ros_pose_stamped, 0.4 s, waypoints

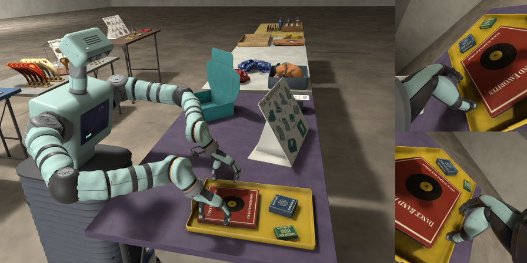R 669 -220 46, 0 7 -100, 100 1 0, 56, tips 12 5 104, 18 74 106, 3 74 105. L 653 -8 47, 1 -7 -100, -99 -16 0, 57, tips 13 -4 104, 17 -74 105, 4 -74 105. Base. Camera 896 -939 698, -31 85 -43, 95 31 -6
right_pose: {position: {x: 0.6693, y: -0.2199, z: 0.0459}, orientation: {x: -0.705, y: -0.709, z: -0.023, w: 0.026}}
right_gripper: {position: 0.0564}
right_thumb: {thumb_x: 0.0124, thumb_y: 0.0048, thumb_z: 0.1044}
right_index: {index_x: 0.0180, index_y: 0.0735, index_z: 0.1057}
right_middle: {middle_x: 0.0033, middle_y: 0.0741, middle_z: 0.1051}
left_pose: {position: {x: 0.6527, y: -0.0076, z: 0.0471}, orientation: {x: 0.760, y: -0.649, z: 0.024, w: 0.023}}
left_gripper: {position: 0.0571}
left_thumb: {thumb_x: 0.0131, thumb_y: -0.0043, thumb_z: 0.1044}
left_index: {index_x: 0.0175, index_y: -0.0736, index_z: 0.1050}
left_middle: {middle_x: 0.0036, middle_y: -0.0743, middle_z: 0.1051}
base: {forward: 0.0000, left: 0.0000, turn_left: 0.000}

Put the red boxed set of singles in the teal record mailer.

right_pose: {position: {x: 0.6726, y: -0.2180, z: 0.0169}, orientation: {x: -0.704, y: -0.709, z: -0.024, w: 0.024}}
right_gripper: {position: 0.0567}
right_thumb: {thumb_x: 0.0123, thumb_y: 0.0052, thumb_z: 0.1044}
right_index: {index_x: 0.0173, index_y: 0.0729, index_z: 0.1060}
right_middle: {middle_x: 0.0033, middle_y: 0.0733, middle_z: 0.1055}
left_pose: {position: {x: 0.6565, y: -0.0113, z: 0.0180}, orientation: {x: 0.760, y: -0.649, z: 0.026, w: 0.022}}
left_gripper: {position: 0.0575}
left_thumb: {thumb_x: 0.0130, thumb_y: -0.0044, thumb_z: 0.1044}
left_index: {index_x: 0.0174, index_y: -0.0738, index_z: 0.1050}
left_middle: {middle_x: 0.0036, middle_y: -0.0737, middle_z: 0.1050}
base: {forward: 0.0001, left: 0.0000, turn_left: 0.000}
